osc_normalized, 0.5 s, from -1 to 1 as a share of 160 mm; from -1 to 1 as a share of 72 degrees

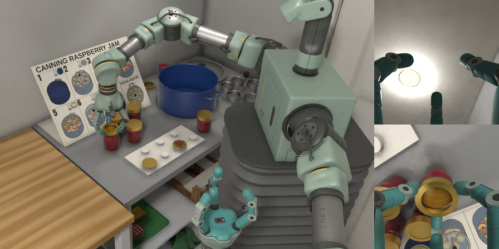R 579 -216 92, 0 0 -100, 96 -28 0, 52, tips 0 -34 146, 30 17 146, -29 17 146. L 301 391 394, 0 0 100, 12 -99 0, 71, tips 0 44 146, 38 -22 146, -38 -22 146. Base. Camera 441 919 926, -9 -81 -58, -100 8 6

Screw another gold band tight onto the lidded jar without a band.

[0.002, 0.000, -0.022, 0.000, 0.000, -0.007, 0.47, 0.000, 0.000, 0.000, 0.000, 0.000, 0.000, 0.000, 0.000, 0.000, 0.000, 0.000, 0.000, 0.000, 0.000, 0.000, 0.00, 0.000, 0.000, 0.000, 0.000, 0.000, 0.000, 0.000, 0.000, 0.000, 0.000, 0.000, 0.000]
